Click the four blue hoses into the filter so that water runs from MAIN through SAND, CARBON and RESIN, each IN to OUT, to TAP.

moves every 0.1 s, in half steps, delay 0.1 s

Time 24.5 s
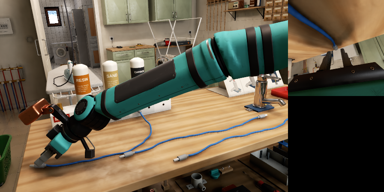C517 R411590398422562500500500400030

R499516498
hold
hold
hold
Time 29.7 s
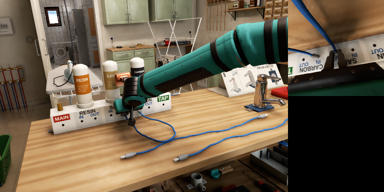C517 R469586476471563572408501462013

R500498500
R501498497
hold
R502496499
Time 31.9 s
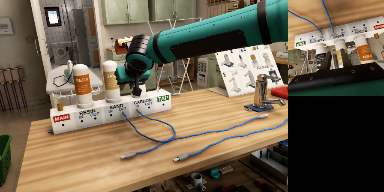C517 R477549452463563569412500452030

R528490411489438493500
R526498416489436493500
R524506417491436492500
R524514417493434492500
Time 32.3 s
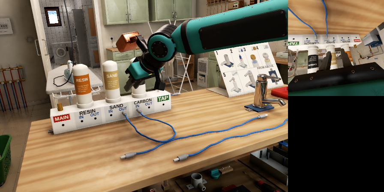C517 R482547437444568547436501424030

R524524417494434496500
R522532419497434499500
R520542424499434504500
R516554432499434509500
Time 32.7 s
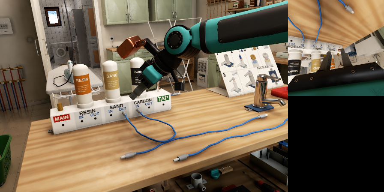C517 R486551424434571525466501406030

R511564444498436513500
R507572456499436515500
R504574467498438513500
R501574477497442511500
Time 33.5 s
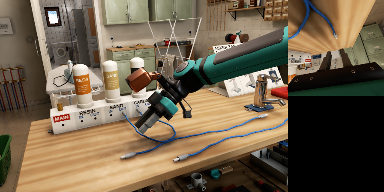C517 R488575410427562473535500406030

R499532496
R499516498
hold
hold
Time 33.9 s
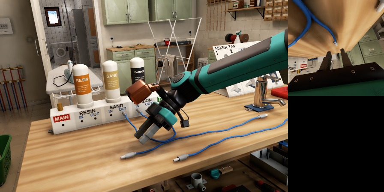C517 R487582409428562468540500408030

hold
R491504492
R479512486
R469524481
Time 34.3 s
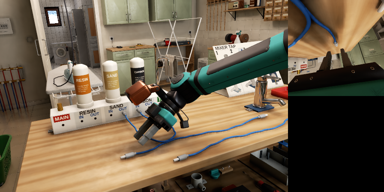C517 R486583409428562469540500408030

R467534481
R475538487
R484536490
R494524496
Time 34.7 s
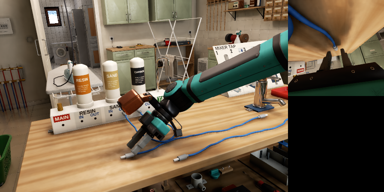C517 R480590406429562468540500408030

R501516497
hold
hold
hold
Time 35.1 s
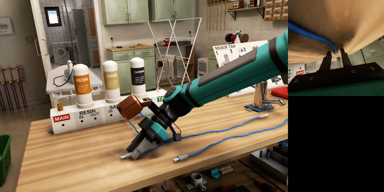C517 R480593406428562468540500408030

R501498497500500500470
hold
hold
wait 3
R502482499
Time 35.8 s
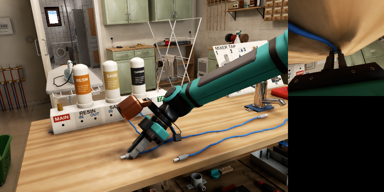C517 R480593406428562468540500408013

R500464500500502500500
R491434505501512497500
R479416513503524495500
R465420522506538486500
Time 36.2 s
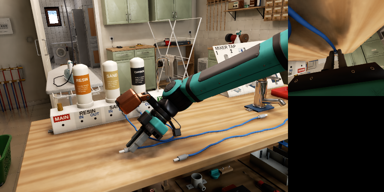C517 R478584407428564473534499406013

R456440527507548477500
R449464531506552467500
R447476532505552463500
R446486534502550460500
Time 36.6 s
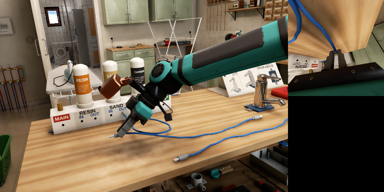C517 R471576411434575493509499400013

R444490535500552462500
R441494538498556467500
R439498540496560476500
R438502543499560492500
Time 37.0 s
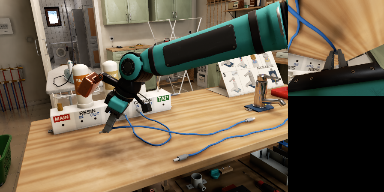C517 R459575419456589513471499404013

R438504543504560505500
R441504540512558519500
R445504539519556527500
R451506537527552531500
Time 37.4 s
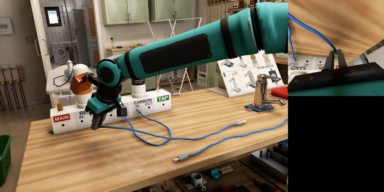C517 R448577427458585533439500421013

R455506536531548530500
R457510537531548526500
R458516539528548522500
R461526550524548517500
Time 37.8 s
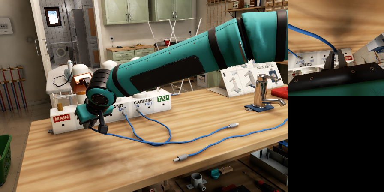C517 R439579434459569559418500443013

R465538562518544511500
R472536570510532505500
R474526569
R480510557
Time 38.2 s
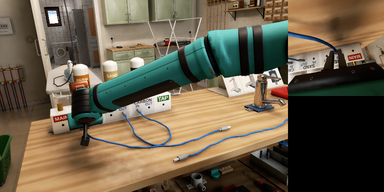C517 R434585444469562572408500461013

R484502543
R491498524
R497498511
hold
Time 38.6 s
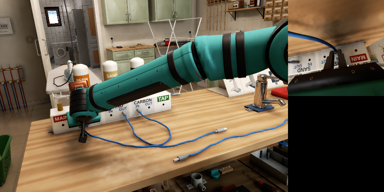C517 R431586451470562572408500461013

hold
R502496499
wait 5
R499496504
R495496512
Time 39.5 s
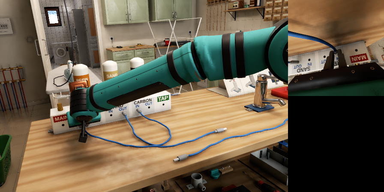C517 R431586452470562572408500461013

R493496517
R493496517
R495496516
R493496519
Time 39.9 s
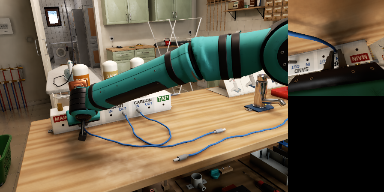C517 R429586455470562572408500461013

R493496519
R494496521
R493498519
R493498517
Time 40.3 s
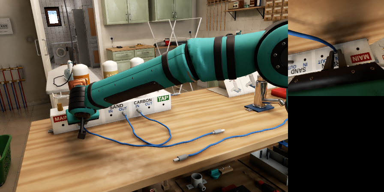C517 R428586457470563572408500461013

R493498517
R495498516
R500498506
R501498502
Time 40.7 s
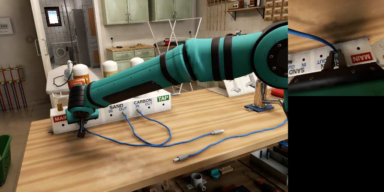C517 R427586459470563572408500462013

R502496499
R503496497
R503496497
hold
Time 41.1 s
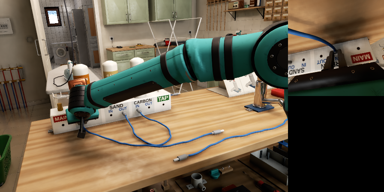C517 R427586459470563572408500461013

hold
R503496497502500499517
hold
hold
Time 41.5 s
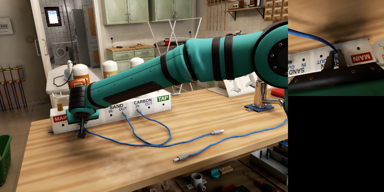C517 R428586459470562572408500461030

hold
R503490495
R505480490
R522462478500502500500
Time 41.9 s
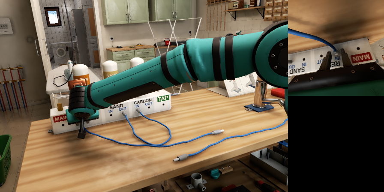C517 R428585458470562572408500461030

R546446466500506500500
R579440458498518501500
R608448457496532501500
R631464462494548500500
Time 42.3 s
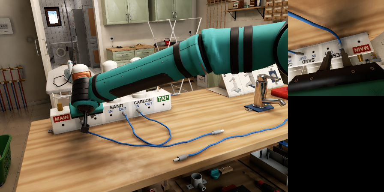C517 R439576452476563574405499470030

R639478468491556499500
R641488474489560497500
R639494476487562498500
R641496476487564498500
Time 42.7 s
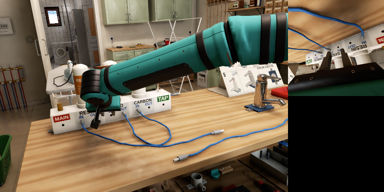C517 R464573447502567574400499504030

R641496476489564499500
R643498475493564498500
R644498477497564499500
R643498475501564497500
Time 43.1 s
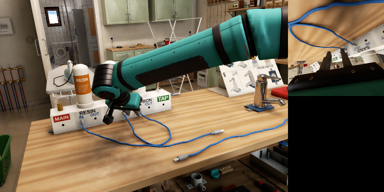C517 R486573443526571566407499537030

R643498475504564494500
R641498476506564492500
R639498476507564489500
R639500474507562489500
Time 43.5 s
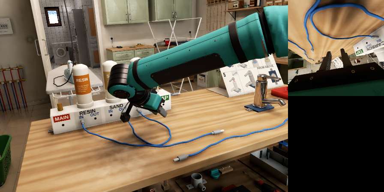C517 R514573439553568551431499573030

R639502474507562489500
R633510476503556491500
R622516482502548493500
R605522485501534496500
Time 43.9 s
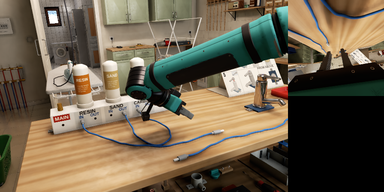C517 R537575435571563532460499591030

R585528490499522496500
R561532493499512498500
R537530499
R519524500
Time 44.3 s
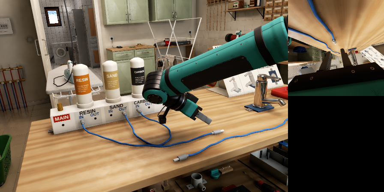C517 R549580434574562524469500595030

R509512501
hold
hold
R502498499
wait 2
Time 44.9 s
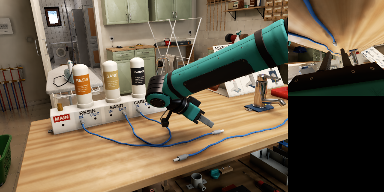C517 R550583434574562524469500595030

R515504501
R527512504
R540526508
R540534508
R532538507
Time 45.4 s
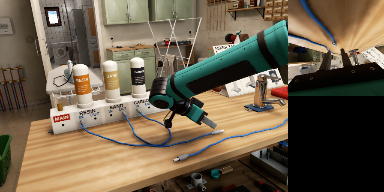C517 R554585435574562524469500595030

R520534502
R508528499
R504518499
hold
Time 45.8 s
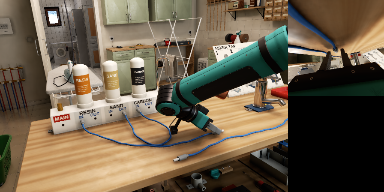C517 R558592436575562524469500595030

hold
hold
R501498497500500500470
hold
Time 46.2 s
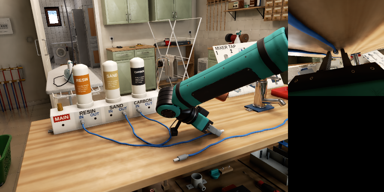C517 R558593436574562524469500595030

hold
hold
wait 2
R502482499
R500464500500498500500
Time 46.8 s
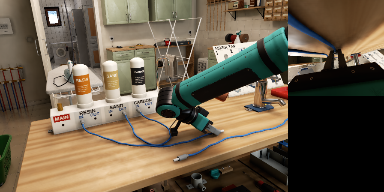C517 R558593436575562524469500595013

R489434506500488500500
R475416514499474503500
R457418524499458504500
R445438532498444507500
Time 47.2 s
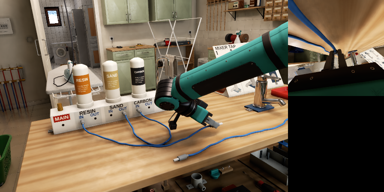C517 R556584437573562529463501593013

R434462536495438510500
R428476538493434511500
R427486540493434511500
R425494541492434509500
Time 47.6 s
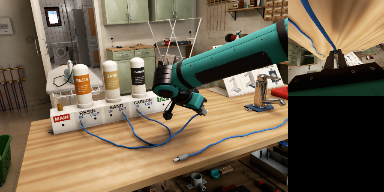C517 R545575444556567549433501574013

R423500541496434508500
R423502541497434505500
R423504541503432501500
R425506541506432500500
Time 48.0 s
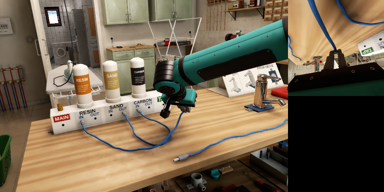C517 R529575452527571565407501538013

R426510543511434501500
R428512544513434502500
R431516545514434504500
R436522548512436505500
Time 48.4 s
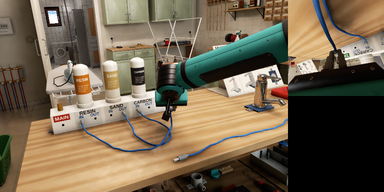C517 R516577460499567575400501498013

R447532557510442505500
R456540567506452504500
R464538572503470503500
R469526569501486502500
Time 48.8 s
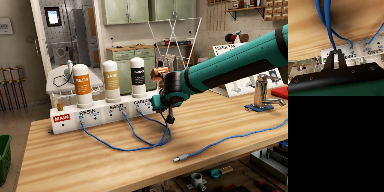C517 R507582469475563574405500468013

R478512555
R486502540
R493498523
hold
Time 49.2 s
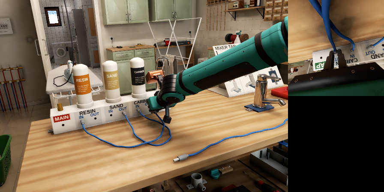C517 R501586481470562572408500462013

hold
hold
hold
R498498507500498500500
R494498514
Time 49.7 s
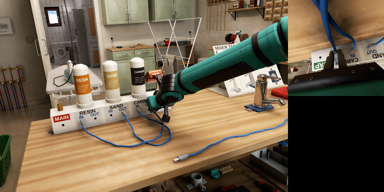C517 R501586481470562572408500462013

R493498519500498500500
R493496519
R493494519
R493496519
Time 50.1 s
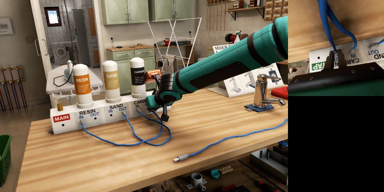C517 R500586485469562572408500461013

R493498519
R494498521
R493498519
R493500519
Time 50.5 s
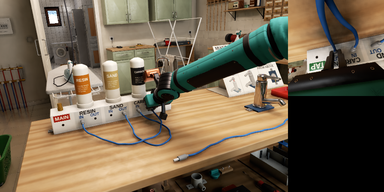C517 R498586487469563572408500461013

R493500519
hold
R498498507
R501498502
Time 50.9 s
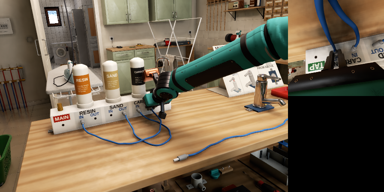C517 R498586489470563571408500461013

R502498499
R503498497
R503498497
hold
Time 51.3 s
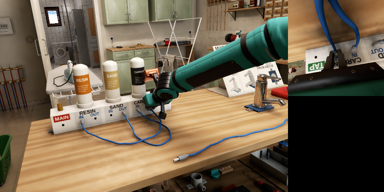C517 R498586489469563572408500461013

hold
R503498497500500500517
hold
hold
